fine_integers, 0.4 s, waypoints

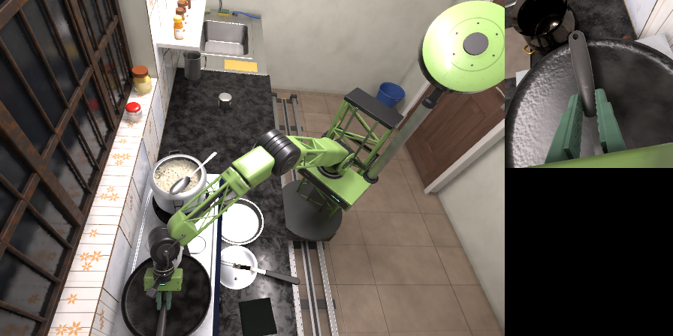R 1159 19 183, 40 43 -81, 73 -68 0, 18. Base. Camera 1191 269 1248, -50 -35 -79, -70 70 13
115913,1880,18295,-25442,-11049,-8313,1842,0,0,0

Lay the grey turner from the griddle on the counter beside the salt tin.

103618,8162,20568,-25459,-11054,-8290,0,-8,-10,-1
